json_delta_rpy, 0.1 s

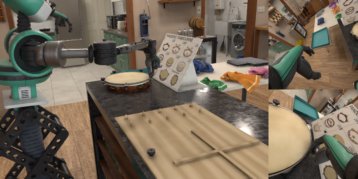R 646 -127 70, 1 0 -100, 65 76 1, 17, tips 15 31 124, 24 63 126, 7 63 125, -10 42 56, -22 42 51. L 307 382 319, 3 -1 -100, -96 -28 -3, 75, tips 15 -2 124, 24 -92 125, 7 -92 125, -10 -40 66, -21 -39 60. Base. Camera -96 -1372 444, 43 85 -30, 88 -47 -6

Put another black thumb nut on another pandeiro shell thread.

{"right": {"position": {"x": 0.1, "y": 0.1, "z": -2.3}, "grip": 0.03}}
